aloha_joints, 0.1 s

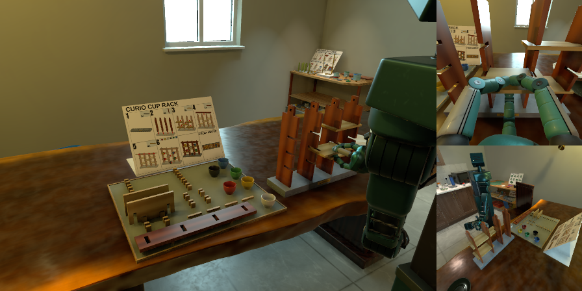R joints 54 22 90 110 -96 49, 535 -221 168, 97 23 -4, 19 -86 -48, 2, tips 0 -6 147, 6 3 148, -13 8 151. Torso joints 528. Base. Camera -318 462 605, 89 -24 -39, -25 -97 2
[0.942, 0.380, 1.574, 1.918, -1.677, 0.854, 0.01, 0.000, -0.006, 0.147, 0.006, 0.003, 0.148, -0.013, 0.008, 0.151, 0.528, 0.000, 0.000, 0.000]

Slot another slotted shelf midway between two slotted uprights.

[0.929, 0.388, 1.564, 1.913, -1.666, 0.848, 0.17, 0.000, 0.013, 0.134, -0.021, -0.012, 0.123, 0.022, -0.013, 0.122, 0.528, 0.000, 0.000, 0.000]
